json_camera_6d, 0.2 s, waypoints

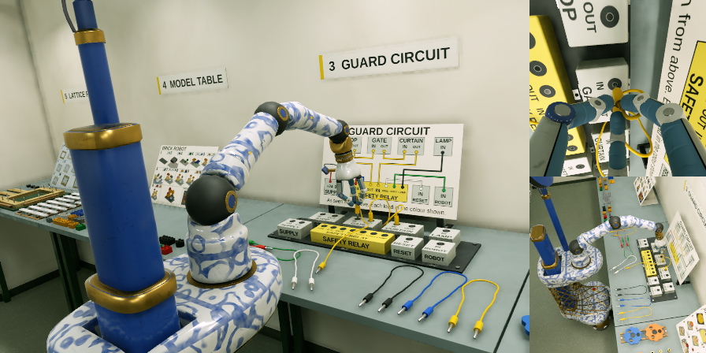R 307 84 1492, 27 92 27, 91 -33 23, 10, tips 0 -13 146, 11 6 147, -12 7 147. Base. Camera 1322, -12 -96 -24
{"arm": {"position": [0.307, 0.084, 1.492], "rotation": [-0.300, -0.181, 0.937, 0.914, -0.334, 0.229], "gripper": 0.010, "thumb": [0.000, -0.013, 0.146], "index": [0.011, 0.006, 0.147], "middle": [-0.012, 0.007, 0.147]}, "base": [0.000, 0.000, 0.000]}

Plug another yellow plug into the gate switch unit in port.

{"arm": {"position": [0.307, 0.086, 1.493], "rotation": [-0.301, -0.181, 0.936, 0.914, -0.335, 0.229], "gripper": 0.001, "thumb": [0.000, -0.009, 0.144], "index": [0.004, 0.002, 0.142], "middle": [-0.005, 0.003, 0.143]}, "base": [0.000, 0.000, 0.000]}
